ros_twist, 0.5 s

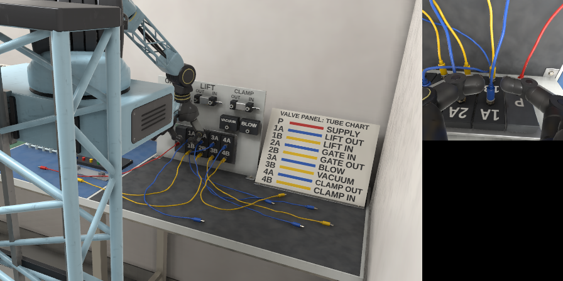R 862 164 973, 16 -4 -99, 2 100 -4, 20, tips 0 -23 158, 30 125 157, 0 21 160, -30 120 161. Camera -487 -442 1528, 88 33 -34, 37 -93 6

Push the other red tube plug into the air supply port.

twist: {linear: {x: -0.060, y: 0.011, z: 0.058}, angular: {x: 0.01, y: -0.01, z: 0.16}}
gripper: {position: 0.020}
thumb: {thumb_x: 0.000, thumb_y: 0.000, thumb_z: 0.000}
index: {index_x: 0.000, index_y: 0.000, index_z: 0.000}
middle: {middle_x: 0.000, middle_y: 0.000, middle_z: 0.000}
ring: {ring_x: 0.000, ring_y: -0.004, ring_z: 0.004}
